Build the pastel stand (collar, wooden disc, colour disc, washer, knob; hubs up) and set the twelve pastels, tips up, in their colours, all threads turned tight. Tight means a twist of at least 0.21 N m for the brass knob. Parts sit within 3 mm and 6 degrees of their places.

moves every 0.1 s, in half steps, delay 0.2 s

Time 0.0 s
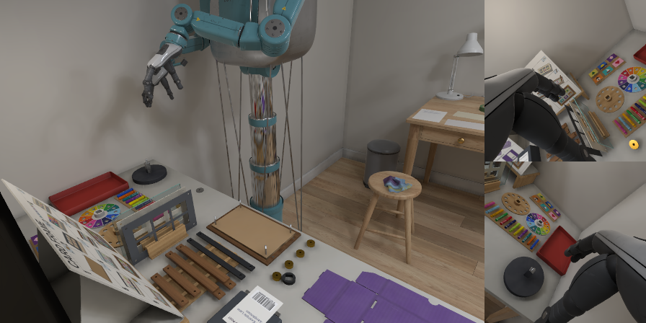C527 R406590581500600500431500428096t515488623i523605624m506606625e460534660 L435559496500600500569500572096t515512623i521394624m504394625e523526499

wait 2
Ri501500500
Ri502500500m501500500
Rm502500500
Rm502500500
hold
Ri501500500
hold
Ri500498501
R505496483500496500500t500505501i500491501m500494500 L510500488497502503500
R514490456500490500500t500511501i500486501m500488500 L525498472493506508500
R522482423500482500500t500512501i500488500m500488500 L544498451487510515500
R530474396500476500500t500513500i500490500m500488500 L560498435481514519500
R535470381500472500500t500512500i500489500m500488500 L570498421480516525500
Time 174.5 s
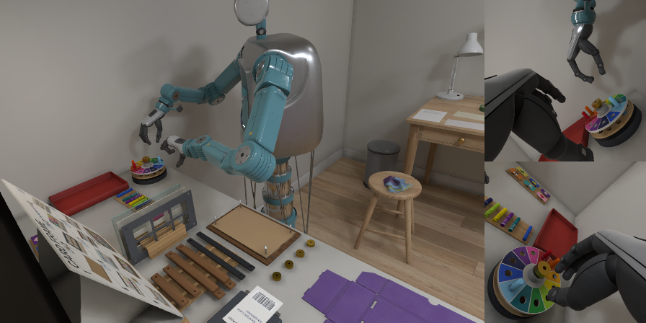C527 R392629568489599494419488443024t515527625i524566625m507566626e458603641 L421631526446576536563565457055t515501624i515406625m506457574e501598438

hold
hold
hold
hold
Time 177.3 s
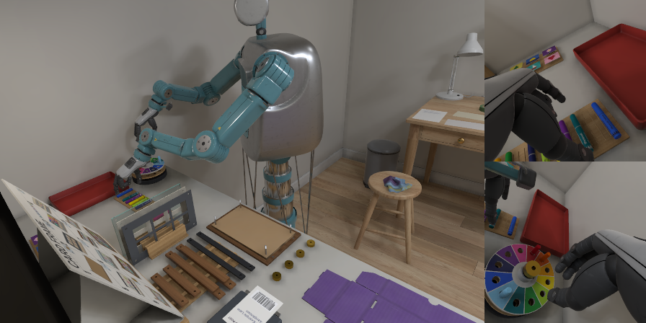C527 R389628567500600500407500462024t515527625i524567625m507567626e453601633 L377654512477595520566500575055t515501624i515406625m506457574e468605483

hold
L501514498
L501528498
L502532501
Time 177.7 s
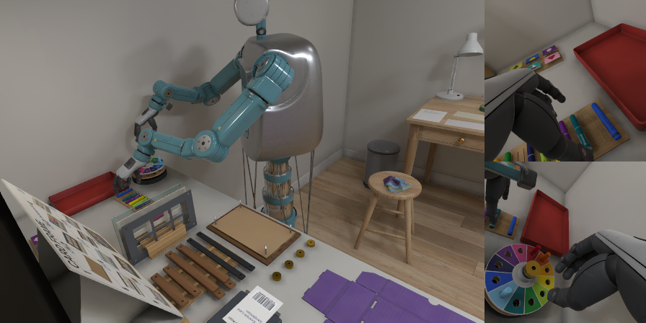C527 R389628567500600500407500462024t515527625i524567625m507567626e453601633 L377654512477595520566500575055t515501624i515406625m506457574e468605483

L502530501
L502526501500502500500
L500522500
L500518500
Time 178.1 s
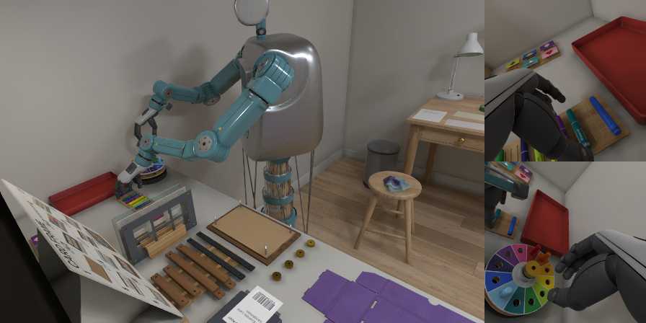C527 R389628567500600500407500462024t515527625i524567625m507567626e453601633 L377660512477595520566500575055t515501624i515406625m506457574e468606484

L500514500
L500508500
hold
hold
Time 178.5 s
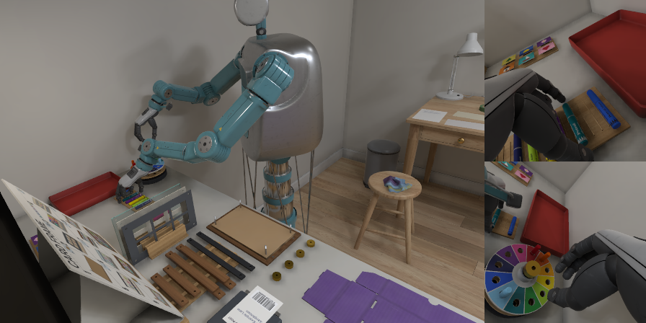C527 R389628567500600500407500462024t515527625i524567625m507567626e453601633 L377664512478595520567500574055t515501624i515406625m506457574e469606486

Lt500496500i500503500
Lt500494500i500505500
Lt500494500
Lt500494500i500505500
Lt500494500i500505500
Lt500499500i500501500
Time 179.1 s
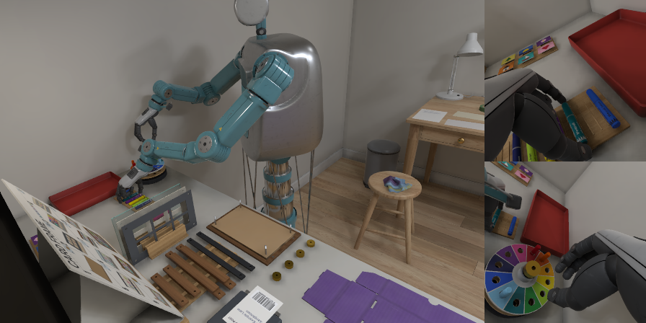C527 R389628567500600500407500462024t515527625i524567625m507567626e453601633 L377664512478595520567500574048t515496624i515410625m506457574e469606486

Lt500495500i500504500
Lt500491500i500509500m500500497
R500496500 L500496500t501487500i501513500
R501478498498498499500 L500480500m500500497
R502454494498494499500 L502460501497502501500t501486500i501513500m500500497
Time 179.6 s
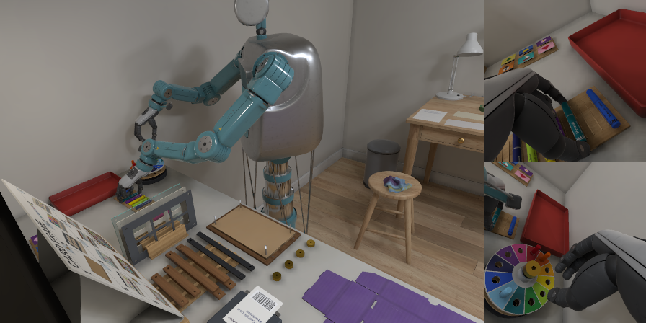C527 R389628567500600500407500462024t515527625i524567625m507567626e453601633 L377664512478595520567500574044t515493624i515412625m506456572e469606486

R503428490496492501500 L515442505487512509500m500500497e509500465
R504410487494490500500 L534434511472524515500m500500497e520506450
R506390481492484500500 L552430514462536522500e531508440
R509378471490478497500 L561428519454544526500m500500497e534506437
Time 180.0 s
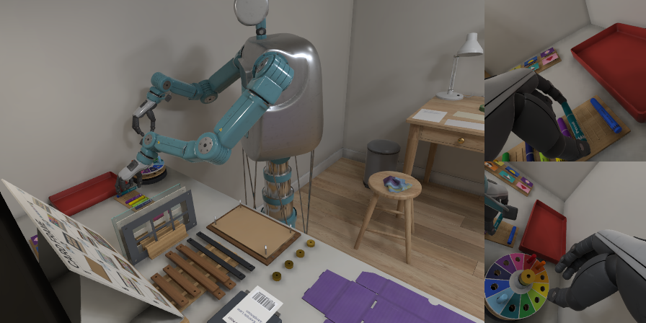C527 R389617566500600498409499459024t515527625i524567625m507567626e450598633 L379655512475595516571507570043t515492624i515412625m506456569e469606482

R513382458485468495500 L567428519453546531500e535500433
R517400445477456493500 L571428520453546536500e534494431
R520440429469442491500 L572428518457548539500m500499497
R523480419466434487500 L570430517460548542500
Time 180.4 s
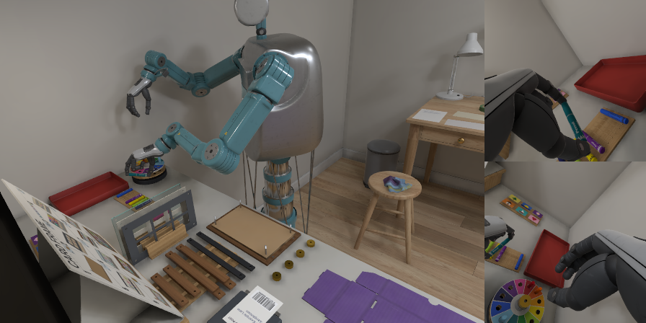C527 R391593558503599489419496442024t515527625i524567625m507567626e443588629 L392639515457590496582541538043t515492624i515412625m506456566e476607469

R522502415467432484500e491484455 L567434514467546546500
R520506416470434480500e487472441 L564436511471544547500
R518518422475440480500 L555446511476540543500
R518538428479448481500 L543456509481534536500
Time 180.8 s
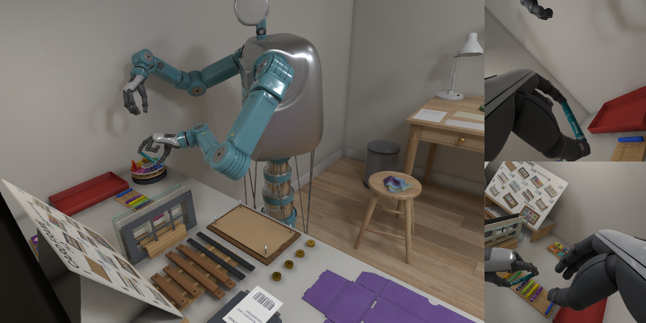C527 R396587541523593472453486413024t515527625i524567625m507567626e440584620 L405624518429570493570571498044t515492625i515412625m506455563e484604454

R521554446485464487500 L525470508485528529500
R524566461492480493500 L513482506489520522500
R524566476 L505492504494512513500
R524554482
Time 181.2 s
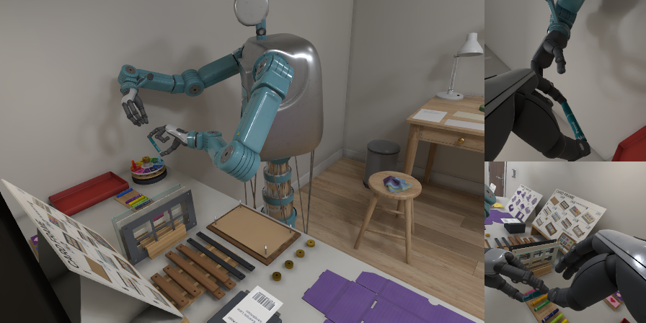C527 R401595527543586471481477405024t515527625i524567625m507567626e439579604 L412615520414550503548584474044t515492625i515412625m506455563e491600444

R521544486 L498500499
R516534490
R510518495
hold
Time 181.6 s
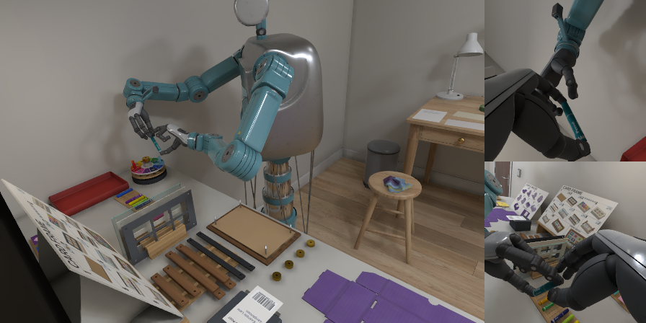C527 R406606523544585471482477404024t515527625i524567625m507567626e442586602 L413614520412547506543585471044t515492625i515412625m506455563e492599443

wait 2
Rt500507500i500494500m499494500
hold
Rt500507500i500494500m500494500
Rt500506500i499494500m500494500
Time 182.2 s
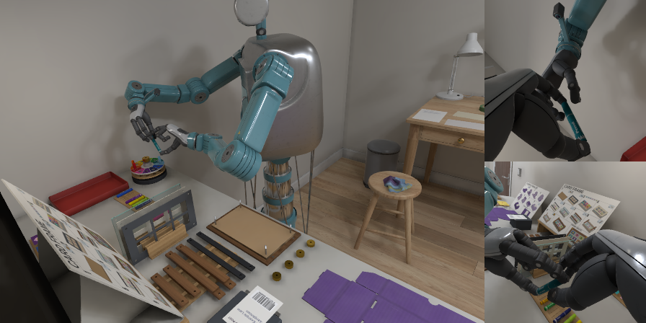C527 R407608523544585471482477404022t515528625i524566626m507566626e443588602 L413614520412547506544585471044t515492625i515412625m506455563e492599443

Rt500506500i500494500m500494500
Rt500506500i500494500m500494500
Rt500501499i500498499m500494499
Rt500506498i499497499m500498499
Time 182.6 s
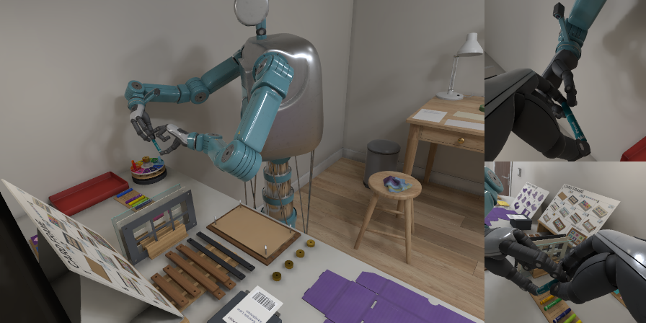C527 R407608523544585471482477404007t515536625i524558626m506558626e443588602 L413614520412547506544585471044t515492625i515412625m506455563e492599443

Rt501511497i499496498m500498498
Rt501514496i499494498m500497498
Rt501512496
hold
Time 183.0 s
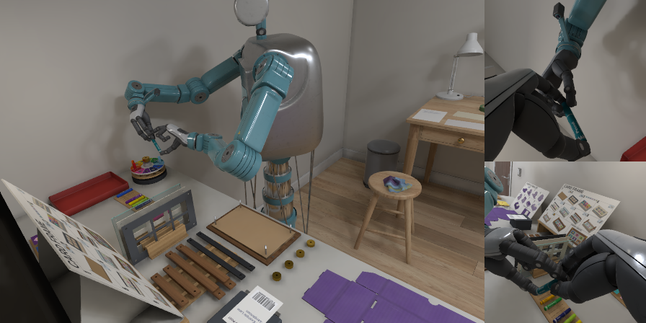C527 R407608523543585471482477404004t515537625i524557626m506555626e443588602 L413614520412547506544585471044t515492625i515412625m506455563e492599443

Ri498494498
hold
hold
R498502499 L497502501t500494500i500507500
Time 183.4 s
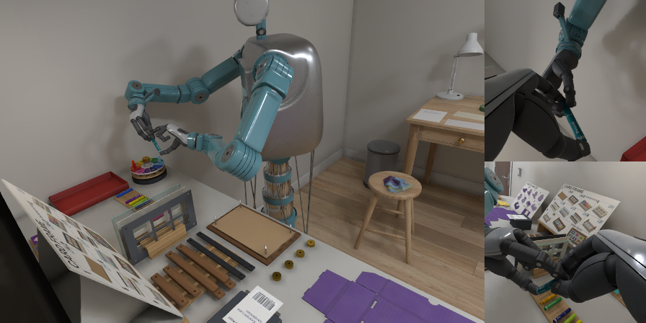C527 R407608523544585471482477404002t515538625i525556626m507555625e443588602 L413614520412547505544585471044t515492625i515412625m506455563e492599443

R494504500e495488503 L496502501t500501500i500501500
R492504500e493486502 Li500499500
R489504501e492484500 L502498501t500501500i500498500
R478512504e492482493 L520490498500498500500t500501500i500498500e502494492
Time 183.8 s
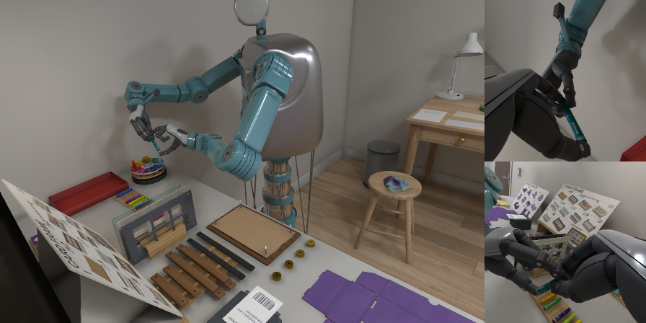C527 R406608523544585471482477404002t515538625i524556626m507555625e443587602 L412614520412547506544585471046t515494624i515412625m506455563e492599443

R468518509501504503500e490480497 L533484494501496496500t500502500i500497500
R473518525504518508500e497512543 L529498482500484485500t500506500i500495500m500501504
R486518544505532512500e510546589 L516518469501470475500m500501507
R499520565505542516500e527566615 L504534461502460467500m500502507
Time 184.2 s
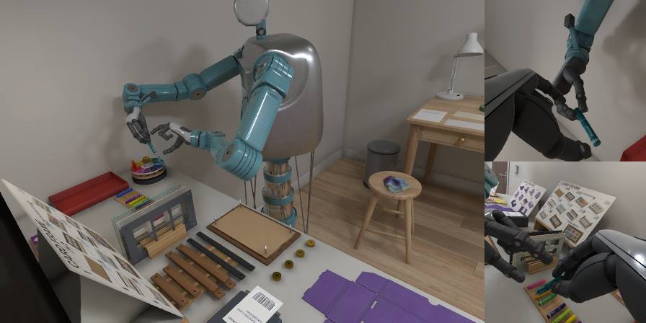C527 R401611524542586471480477405002t515538625i524556626m507555625e441583602 L416612519413549504546584473049t515495625i515409625m506455563e493598442

R502518574508550521500e543568618 L496544453502452461500m500500506
R504518581509558524500t502513496i498493497m499495497e553558615 L492554443503446455500m500500505
R505518585513562525500t502514496i498492497m499494497e556546605 L492558437507440450500
R506520588515564526500 L491560434512438449500
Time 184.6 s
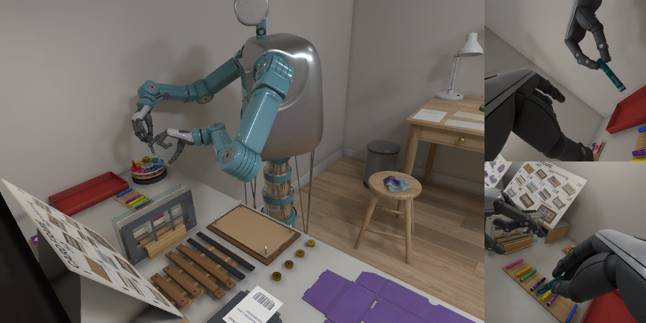C527 R400615538519592466453478415002t515538625i524556626m507555625e446594623 L417621509430569480571570491054t515500625i515406625m506457572e492601445

R504520583516564522500 L488562431517438451500
R502518576517560520500m500496498 L486562429520440454500
R500520569517554518500 L488560429526440458500
R499526556515546513500 L491560434526444462500
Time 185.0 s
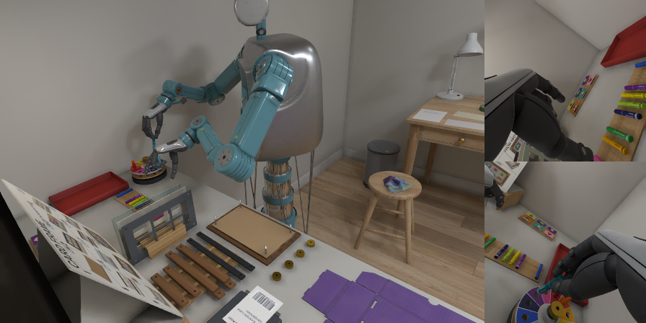C527 R400620556489596474423475441001t515539625i524557626m506554625e458603641 L417634495472590466586539532054t515500625i515406625m506457574e487606454

R500538540512532508500 L491558441523452467500e486502519
R500546521507518504500 L492556451518462474500e488500513
R500546508 L494552467514472483500
R499536502502502501500 L498542480507484490500
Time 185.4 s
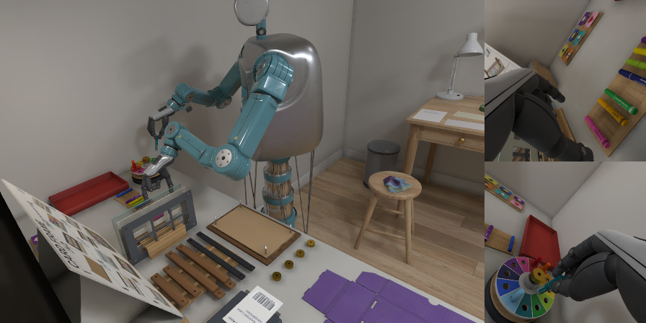C527 R399626567475596488411473462001t515539625i524557626m506554625e465609643 L416647482508597479574508567054t515500625i515406625m506457574e485608459

L500520492
L501504498500498500500
hold
hold
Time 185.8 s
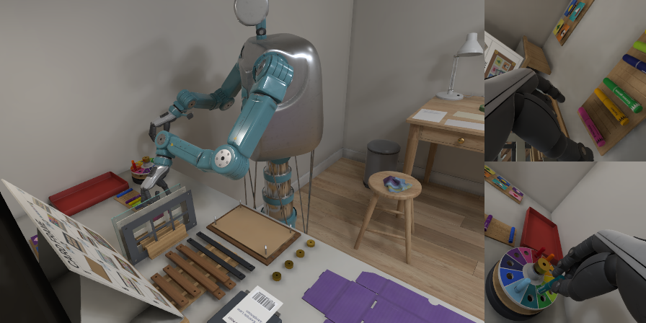C527 R399632568475596490411473464001t515539625i524557626m506554625e469611643 L416654479517597485567500575054t515500625i515406625m506457574e484609461

hold
hold
R501520503497498501500 L500510500
R501536503495498503500 L500522500
R501536503 L499528502
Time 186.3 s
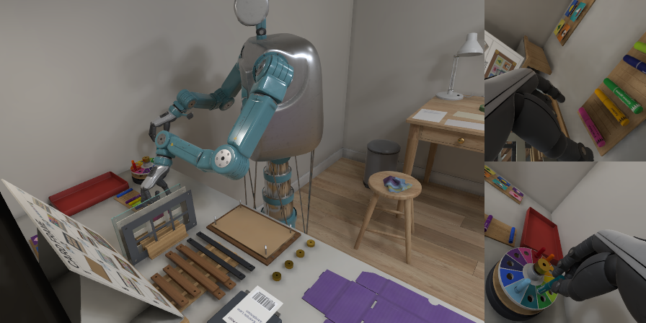C527 R399632568474596490411472464001t515539625i524557626m506554625e468611643 L416654479516598485566500575054t515500625i515406625m506457574e484609461

R501520503 L500524500
R504512501 L500522500
R503506503501500498500 L500520500
R494502498504500487500i498490497m500497499 L500518500
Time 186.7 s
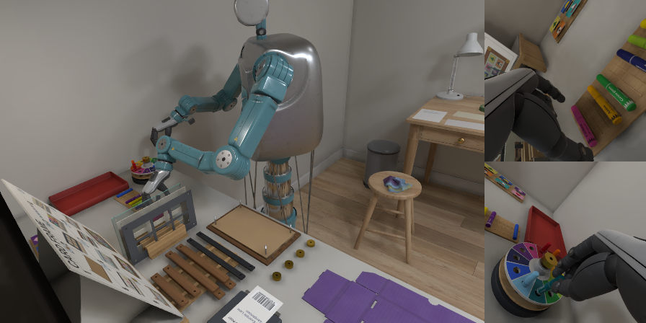C527 R400638568474596488412471464001t515539625i524557626m506554625e472613644 L416659479517597485566500575054t515500625i515406625m506457574e484610462

R483500495510500474500 L500516500
R476500489514500467500 L500514500
R476500489514500467500 L500510500
R485498493509500478500
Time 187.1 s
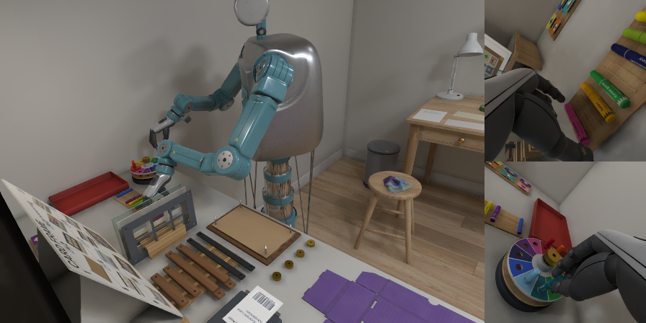C527 R398639568486599492409484463001t515539625i525556626m506554625e468611642 L416663479517597485566500575054t515500625i515406625m506457574e485611463

hold
hold
L500500500
hold
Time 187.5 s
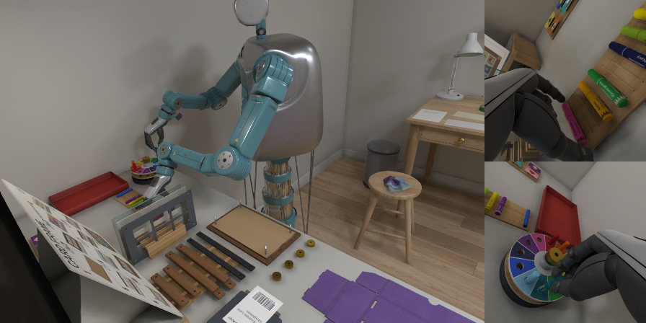C527 R396639567499600497408498462001t515539625i525556626m506554625e460607636 L416664479517597485566500575054t515500625i515406625m506457574e485611463

R500504500 Lt500496500i500505500
R500512500501500498500
R500520500 Lt500496500i500505500
R501522498 Lt500496500i501505500
R498522499502500501500 Lt500496500i501505500
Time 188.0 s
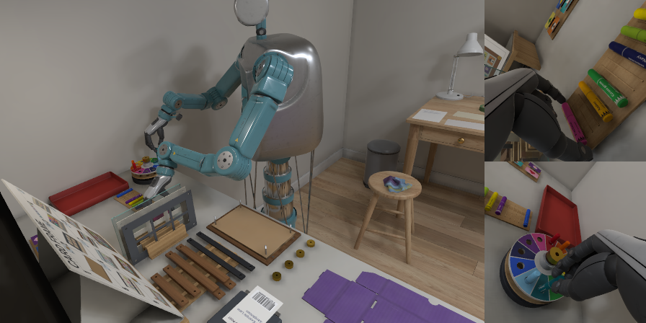C527 R396640567499600497407498462001t515539625i525556626m506554625e460608636 L416664479517597485566500575050t515498625i515409625m506457574e485611463

R496520499505500504500 Lt500496500i500505500
R496518499505500506500 Lt500498500i500503500
R498516499 Lt500493500i500507500m500500498
R500512500 Lt501488500i501512500m500500497
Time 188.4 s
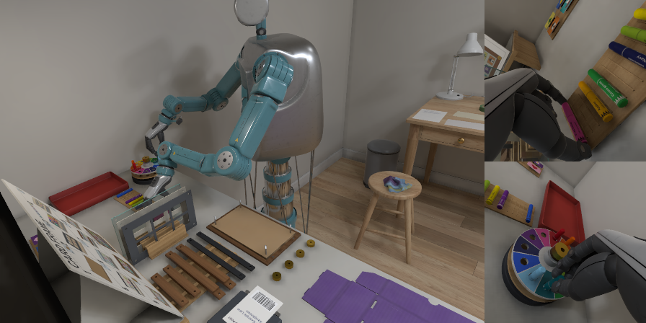C527 R396644567498600499408498462001t515539625i525556626m506554625e461609635 L416664479517597485566500575046t515495624i515413625m506457574e485611463

Lm500500497
Rt501513495i497493497m500495497 Lt501487500i501513500m500500497
Lt500487500m500500497
Lm500500497
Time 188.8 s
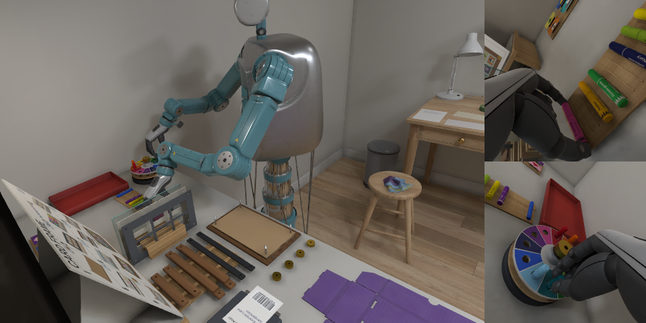C527 R395647567497600500408497462001t515539625i525556626m506554625e462610635 L416664479517597485566500575044t515494624i515414625m506457571e485611463

Rt501510497i499494498m500497499 L500496500m500500497
R500498500t500503499i500497499m500499499 L500478500
R500494500t500499500i501500500m500501500 L501456504499504502500m500500497
R498486499t500499500i500501500m500501500 L501442523492518512500
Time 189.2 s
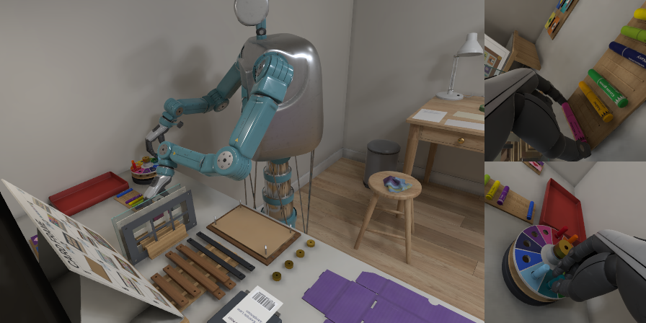C527 R395647567497600500408497462001t515540624i524557626m506554625e462610635 L416664479517597485566500575044t515494625i515414626m507457568e485611463

R500476500t500498500i499502500m500502500 L502434542483534522500e506490479
R500464500t500498500i499502500m500503500 L505430558475548532500m500499498e508488475
R501454498500498500500t500494500i500505500m500506500 L507428567472556537500
R501442484494486498500t500490499i499510499m500512500 L507430571472558542500
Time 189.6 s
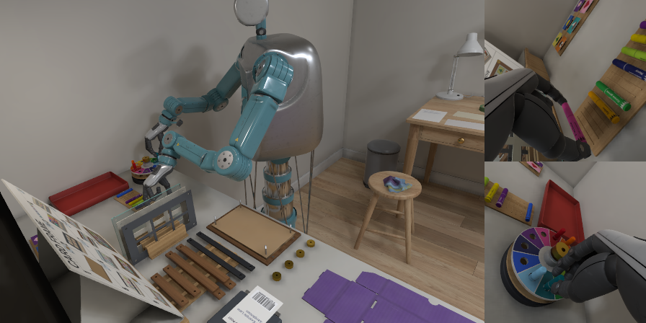C527 R395644567497600500408497462005t515537625i525559626m506556625e461609635 L416653483506597478575510566044t515494625i515414626m507457565e486610460

R504432466485472495500i499507499m500508500 L505430571476560545500
R506424445477456493500i499503500 L505430571481560547500
R509420431471444491500t500498500 L507430567485560548500e516476461
R507416423468438488500i500499500 L503432564489560549500e515470457
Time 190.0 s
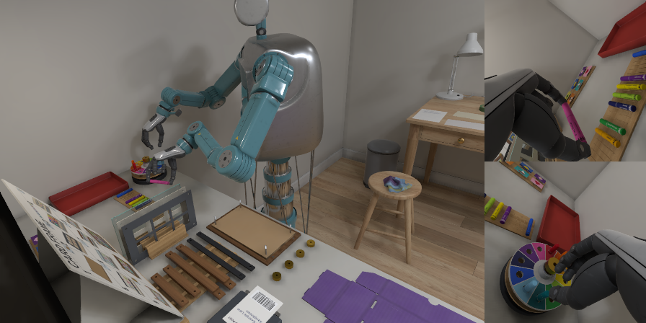C527 R396632563498600495412496453022t515529624i524567625m506566625e458605635 L415637497466588466586544526044t515494625i515414626m507456563e488607455

R506416420469436484500 L501436559494558548500e515470459
R506418420472438483500 L501446552498552541500e515474465
R507422423474440482500 L497456543500544535500e508476473
R507430429477444480500 L489470534499534529500
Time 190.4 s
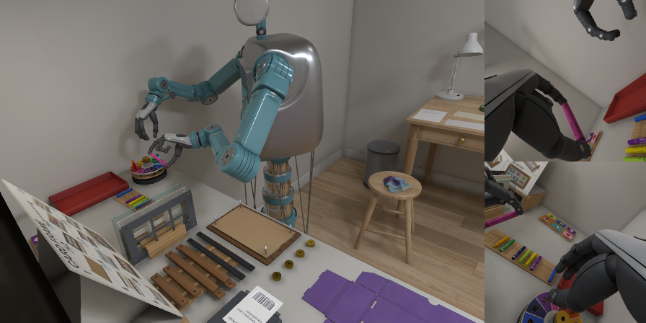C527 R398615547513596476438489422024t515527624i524566625m506566625e449597629 L415622511427566483568572488044t515494625i515414626m507456563e492602447

R508444433481450481500 L484482524500526521500
R515472444486462485500 L488490513498516512500
R522502455488474490500
R524528470
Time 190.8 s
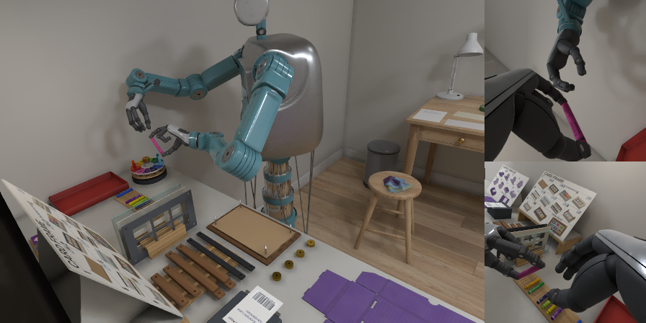C527 R400600532536588471472481406024t515527624i524566625m506566625e440584611 L413614520413549503546584473044t515494625i515414626m507456563e492599443

R522540482 Lt502487499m500499499
R518540489500500500500
R513532491
R508516494
